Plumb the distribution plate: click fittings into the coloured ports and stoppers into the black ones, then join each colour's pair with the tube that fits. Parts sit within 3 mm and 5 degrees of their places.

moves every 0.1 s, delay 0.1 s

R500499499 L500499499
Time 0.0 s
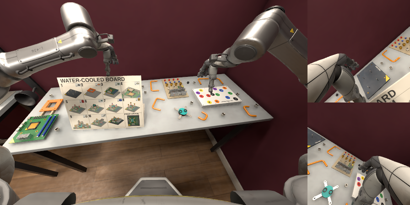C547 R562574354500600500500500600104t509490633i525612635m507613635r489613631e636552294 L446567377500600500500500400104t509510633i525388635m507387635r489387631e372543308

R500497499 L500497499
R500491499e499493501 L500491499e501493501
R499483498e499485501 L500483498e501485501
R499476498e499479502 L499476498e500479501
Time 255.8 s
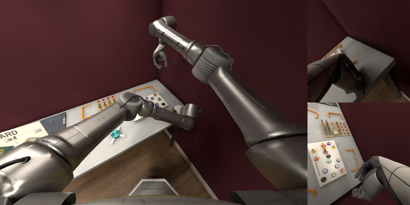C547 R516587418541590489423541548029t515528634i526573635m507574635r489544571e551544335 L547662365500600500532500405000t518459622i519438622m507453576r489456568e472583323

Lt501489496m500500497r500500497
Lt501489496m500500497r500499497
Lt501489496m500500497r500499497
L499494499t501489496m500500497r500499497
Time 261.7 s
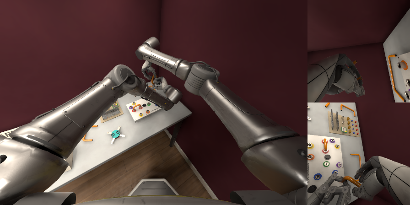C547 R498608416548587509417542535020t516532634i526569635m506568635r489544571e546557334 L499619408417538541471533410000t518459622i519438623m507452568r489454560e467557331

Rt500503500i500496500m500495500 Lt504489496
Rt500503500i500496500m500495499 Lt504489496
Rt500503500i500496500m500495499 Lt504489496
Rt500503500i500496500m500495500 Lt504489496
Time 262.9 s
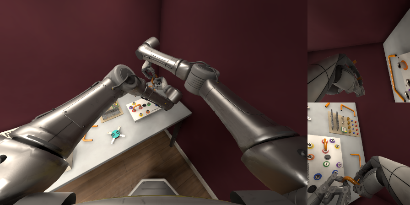C547 R498608416548587509417542535007t516538634i525561635m507560635r489544568e546557334 L499619408417538541471533410000t518459622i519438623m507452568r489454560e467557331

Rt501516495r500500497 Lt504489496
Rt501516494r500501497 Lt504489496
Rt501516494r500501497 Lt503492497i501508496
Rt501516495r500501497 Lt501497499i500503499
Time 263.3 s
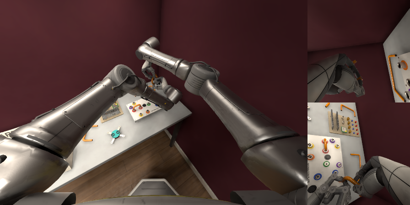C547 R498608416548587509417542535007t516538634i525561635m506560635r489544564e546557334 L499619408417538541471533410000t518459622i519438623m507452568r489454560e467557331

Rt501516495 Lt500501500i500499500
Rt501516495r500501498
Rt501516495 Li500499500
Rt501516495r500501499 Lt500501500
Rt500516495 Lt500503500i500497500
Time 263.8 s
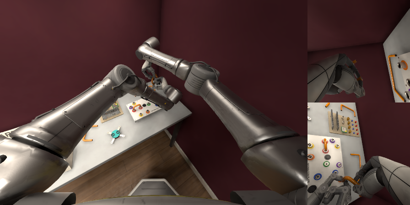C547 R498608416548587509417542535007t516537634i525561635m506560635r489546560e546557334 L499619408417538541471533410002t518461623i519436623m507452568r489454560e467557331

Rt500516495 Lt499508500i500493500m500501504r500501503
Rt500516495 Li499493500m500502507r500501506
Rt500516495i499493498 Li499497500m500502508r500501507
Rt500516495 L501498498m499500507r500501506
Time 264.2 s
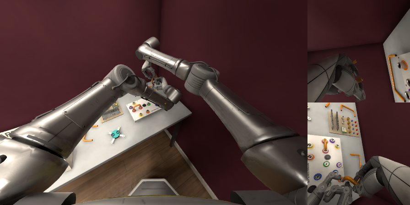C547 R498608416548587509417542535007t516537634i525561635m506560635r489546560e546557334 L499619408417538541471533410011t516469622i518429623m507454575r489455566e467557331

Rt500516495 L508495494r500501505
Rt500516495i499492497 L514491489500500499500m500499503r500501503
Rt500516495 L508488482498502495500r500501502
Rt500516494 L495488478496505490500
